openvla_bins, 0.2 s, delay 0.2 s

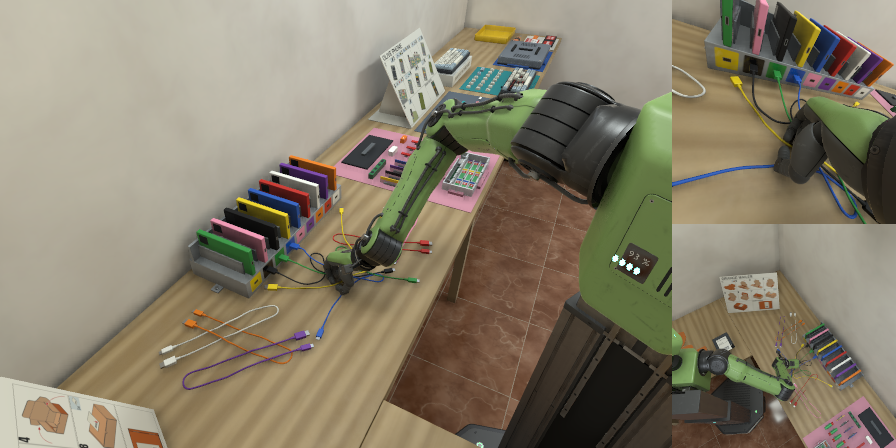R -1 159 1068, -14 83 54, -54 -52 66, 2, tips 18 34 105, 18 59 107, 6 43 74, -10 40 66. Base. Camera 789, -2 -78 -63

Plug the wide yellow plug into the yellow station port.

128 128 128 128 128 128 0 128 129 127 129 128 128 128 128 128 128 128 128 128 128 128
